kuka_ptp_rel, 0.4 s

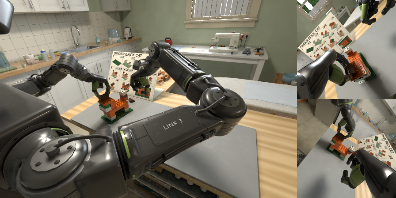R joints 91 37 -74 96 106 -72 -20, 469 -60 180, -1 0 -100, 18 98 -1, 11, tips 18 29 106, 18 65 107, 7 44 74, -10 40 66, -21 39 60. L joints 69 44 -53 133 55 -102 63, 420 140 148, 3 -1 -100, -99 14 -4, 25, tips 14 -24 124, 23 -64 126, 5 -65 125, -10 -43 56, -22 -42 51. Torso joints 374. Base. Camera -1 -407 490, 72 47 -51, 52 -86 -6

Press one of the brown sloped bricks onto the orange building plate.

R: GRIP(10.3)
L: PTP_REL {A1 -0.87, A2 0.38, A3 -0.33, A4 0.57, A5 -0.79, A6 0.48, A7 0.22}
L: GRIP(10.2)
